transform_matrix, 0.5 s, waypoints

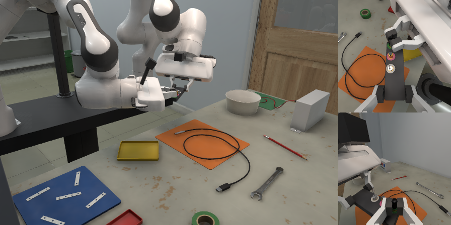R 654 84 197, 50 87 -1, 87 -50 -1, 7. L 607 157 187, 34 -53 -77, -83 -55 1, 32. Camera 1263 -412 499, -71 56 -43, 62 79 2
right matrix: 0.008 0.866 0.500 0.654 0.002 -0.500 0.866 0.084 1.000 -0.006 -0.006 0.197; gripper: 0.007
left matrix: 0.433 -0.833 0.343 0.607 -0.643 -0.552 -0.531 0.157 0.632 0.010 -0.775 0.187; gripper: 0.032

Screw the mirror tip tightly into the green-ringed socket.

right matrix: 0.009 0.843 0.538 0.653 -0.005 -0.538 0.843 0.086 1.000 -0.011 -0.001 0.196; gripper: 0.000
left matrix: 0.460 -0.810 0.364 0.605 -0.621 -0.586 -0.521 0.154 0.635 0.013 -0.773 0.186; gripper: 0.000
